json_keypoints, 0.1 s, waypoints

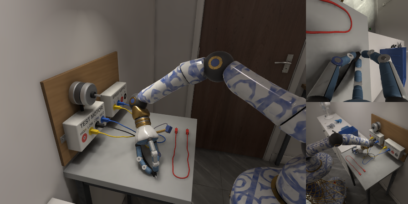R 478 120 20, -61 43 -66, 20 90 40, 15, tips 0 -11 150, 18 11 146, -10 10 150. Camera 206 516 505, 52 -74 -43, -81 -58 2
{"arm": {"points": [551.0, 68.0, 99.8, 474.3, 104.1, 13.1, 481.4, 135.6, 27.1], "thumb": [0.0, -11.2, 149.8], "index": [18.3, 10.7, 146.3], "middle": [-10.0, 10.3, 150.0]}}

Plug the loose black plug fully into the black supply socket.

{"arm": {"points": [550.8, 68.2, 115.3, 476.2, 111.3, 31.1, 480.3, 129.2, 39.1], "thumb": [0.0, -4.0, 147.0], "index": [18.3, 10.8, 146.3], "middle": [0.3, -3.6, 143.0]}}
